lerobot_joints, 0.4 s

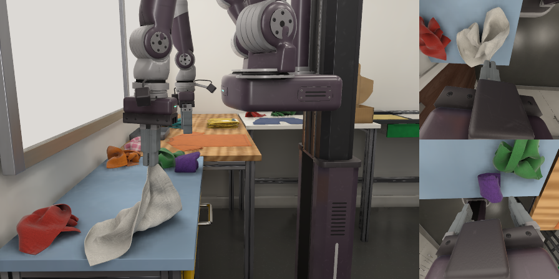R joints -4 21 33 133 -3 -7 -3, 266 -174 949, 0 0 -100, 15 -99 0, 84. L joints 28 5 53 109 9 12 -136, 304 312 965, 5 -1 -100, -98 17 -5, 2. Torso joints 807. Base. Camera 183 993 1136, 0 -98 -19, -100 0 -1
{"right_j1.pos": -3.6, "right_j2.pos": 20.7, "right_j3.pos": 32.8, "right_j4.pos": 133.5, "right_j5.pos": -2.5, "right_j6.pos": -6.8, "right_j7.pos": -2.7, "right_grip.pos": 89, "left_j1.pos": 28.1, "left_j2.pos": 5.0, "left_j3.pos": 52.8, "left_j4.pos": 108.6, "left_j5.pos": 8.6, "left_j6.pos": 11.6, "left_j7.pos": -136.3, "left_grip.pos": 2, "t1.pos": 806.8, "forward.pos": 0.0, "left.pos": 0.0, "turn_left.pos": 0.0}

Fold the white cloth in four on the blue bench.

{"right_j1.pos": 1.3, "right_j2.pos": 20.0, "right_j3.pos": 30.8, "right_j4.pos": 137.2, "right_j5.pos": -21.0, "right_j6.pos": -14.0, "right_j7.pos": 1.0, "right_grip.pos": 89, "left_j1.pos": 19.8, "left_j2.pos": -0.6, "left_j3.pos": 45.5, "left_j4.pos": 113.5, "left_j5.pos": 7.9, "left_j6.pos": 21.0, "left_j7.pos": -120.7, "left_grip.pos": 3, "t1.pos": 806.8, "forward.pos": 0.1, "left.pos": 0.0, "turn_left.pos": 0.0}
